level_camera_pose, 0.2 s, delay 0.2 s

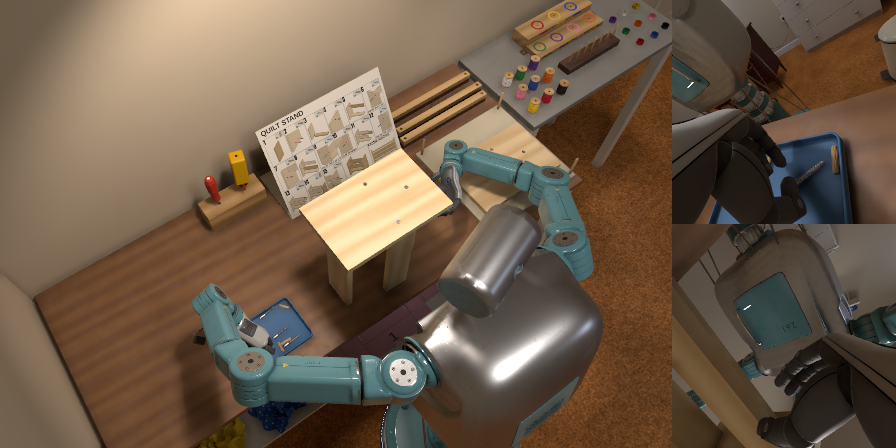R 220 1376 872, -78 -32 -55, 57 2 -82, 38, tips 15 20 124, 21 73 126, 4 73 126. L -237 1549 535, -1 100 -1, -94 -1 34, 6, tips 18 -31 107, 18 -62 108, 6 -43 74. Base. Camera 2397, -2 86 51, 100 2 0
R555844468422468445557502418038t500500500i500500500m500500500 L441887384499600499406499534006t500500500i500500500m500500500 B500500500

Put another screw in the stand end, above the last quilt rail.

R555844468422468445557501418038m500500499 L441894384499600499408499539006
